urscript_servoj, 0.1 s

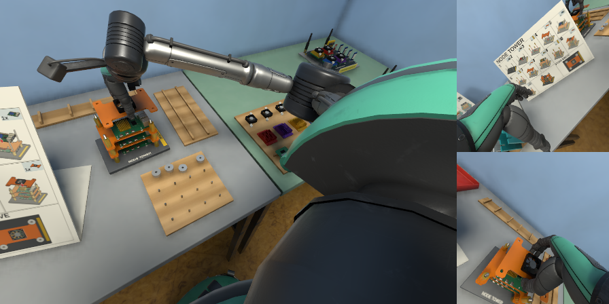R joints 61 51 -53 115 37 -86 61, 546 -200 133, 4 -2 -100, 98 -18 5, 53, tips 15 13 124, 24 81 125, 7 81 125, -10 43 56, -22 41 51. L joints 59 116 -50 126 115 -48 -17, 383 372 213, 0 0 -100, -88 48 0, 96, tips 15 12 123, 21 -106 124, 4 -106 125, -13 -107 122, -28 -104 102. Torso joints 238. Base. Head -46 46. Camera 111 -58 484, 38 -50 -78, -71 -70 9
servoj([1.0599, 0.8909, -0.9275, 1.9988, 0.6387, -1.5045, 1.0590]) # right
rq_move(115) # right
set_thumb([0.015, 0.013, 0.124]) # right
set_index([0.024, 0.081, 0.125]) # right
set_middle([0.007, 0.081, 0.125]) # right
set_ring([-0.010, 0.043, 0.056]) # right
set_little([-0.022, 0.041, 0.051]) # right
servoj([1.0280, 2.0213, -0.8802, 2.2077, 2.0137, -0.8383, -0.3033]) # left
rq_move(0) # left
set_thumb([0.015, 0.012, 0.123]) # left
set_index([0.021, -0.106, 0.124]) # left
set_middle([0.004, -0.106, 0.125]) # left
set_ring([-0.013, -0.107, 0.122]) # left
set_little([-0.028, -0.104, 0.102]) # left
set_torso([0.238])
set_base([0.000, 0.000, 0.0000])
set_head([-0.7992, 0.8039])

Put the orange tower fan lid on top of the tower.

servoj([1.0597, 0.8849, -0.9300, 2.0026, 0.6341, -1.5109, 1.0648]) # right
rq_move(154) # right
set_thumb([0.015, 0.022, 0.123]) # right
set_index([0.024, 0.076, 0.125]) # right
set_middle([0.007, 0.076, 0.125]) # right
set_ring([-0.010, 0.044, 0.055]) # right
set_little([-0.021, 0.041, 0.051]) # right
set_base([0.000, 0.000, -0.0002])
